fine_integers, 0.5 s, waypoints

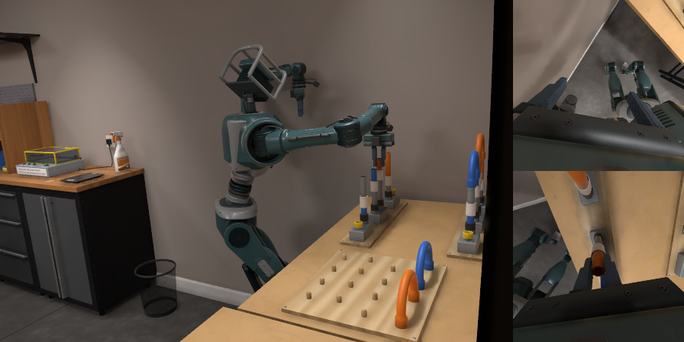R 504 -185 222, 0 0 -100, 78 -63 0, 20. L 302 269 412, 0 -1 -100, -27 -96 1, 110. Base. Camera -176 -1790 585, 11 97 -21, 99 -13 -8
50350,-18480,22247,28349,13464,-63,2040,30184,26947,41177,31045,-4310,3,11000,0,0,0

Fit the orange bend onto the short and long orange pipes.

50355,-18491,22336,28353,13462,-61,3840,30192,26945,41179,31048,-4310,3,11000,-10,-14,1
